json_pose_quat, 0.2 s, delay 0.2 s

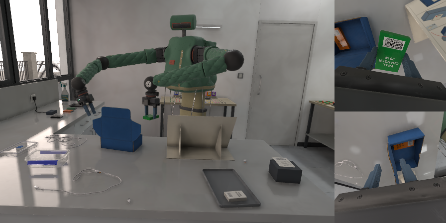R 903 -106 238, -19 36 -91, -91 -42 2, 46. L 679 221 239, 0 0 -100, -5 100 0, 58. Base. Camera 1652 1193 590, -74 -63 -23, -65 76 2
{"right": {"position": [0.903, -0.106, 0.238], "rotation": [0.103, -0.823, 0.529, 0.181], "gripper": 0.046}, "left": {"position": [0.679, 0.221, 0.239], "rotation": [0.002, 0.024, -1.000, -0.002], "gripper": 0.058}, "base": [0.000, 0.000, 0.000]}

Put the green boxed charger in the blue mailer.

{"left": {"position": [0.668, 0.131, 0.191], "rotation": [0.001, 0.112, -0.994, -0.002], "gripper": 0.055}}
